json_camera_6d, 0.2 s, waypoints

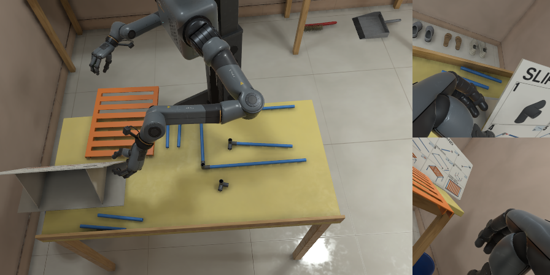R -516 -326 1694, -29 82 49, -53 29 -80, 35, tips 16 21 123, 26 72 124, 6 72 124, -13 40 67. L -322 93 1243, -82 14 56, -16 -99 2, 31, tips 17 -23 124, 26 -70 125, 6 -71 125, -13 -40 66. Base. Camera 2051, -6 -50 -86
{"right": {"position": [-0.516, -0.326, 1.694], "rotation": [0.798, 0.490, -0.350, -0.528, 0.290, -0.798], "gripper": 0.035, "thumb": [0.016, 0.021, 0.123], "index": [0.026, 0.072, 0.124], "middle": [0.006, 0.072, 0.124], "ring": [-0.013, 0.040, 0.067]}, "left": {"position": [-0.322, 0.093, 1.243], "rotation": [-0.552, 0.074, -0.830, -0.157, -0.987, 0.017], "gripper": 0.031, "thumb": [0.017, -0.023, 0.124], "index": [0.026, -0.070, 0.125], "middle": [0.006, -0.071, 0.125], "ring": [-0.013, -0.040, 0.066]}, "base": [0.000, 0.000, 0.000]}

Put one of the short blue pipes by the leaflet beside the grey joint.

{"right": {"position": [-0.516, -0.326, 1.694], "rotation": [0.798, 0.489, -0.352, -0.530, 0.292, -0.796], "gripper": 0.035, "thumb": [0.016, 0.021, 0.123], "index": [0.026, 0.072, 0.125], "middle": [0.006, 0.073, 0.124], "ring": [-0.013, 0.040, 0.066]}, "left": {"position": [-0.303, 0.093, 1.230], "rotation": [-0.553, 0.074, -0.830, -0.157, -0.987, 0.017], "gripper": 0.031, "thumb": [0.017, -0.023, 0.124], "index": [0.026, -0.070, 0.125], "middle": [0.006, -0.070, 0.125], "ring": [-0.013, -0.041, 0.065]}, "base": [0.000, 0.000, -0.001]}
